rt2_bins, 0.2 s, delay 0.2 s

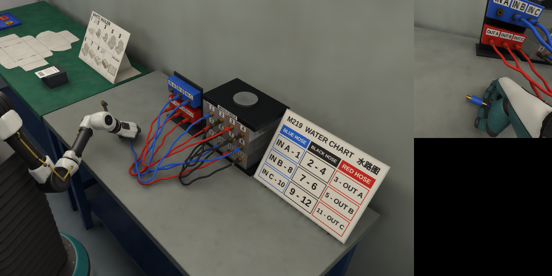R 476 -376 846, 29 24 -93, 62 -78 0, 10, tips 17 29 106, 17 65 108, 6 44 74, -10 41 66, -21 39 59. Base. Camera -730 -1210 2010, 72 27 -64, 36 -93 1

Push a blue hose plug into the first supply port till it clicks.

0 128 128 128 128 128 128 246 128 130 128 128 126 128 128 128 128 128 128 128 128 128 128 128 128 128
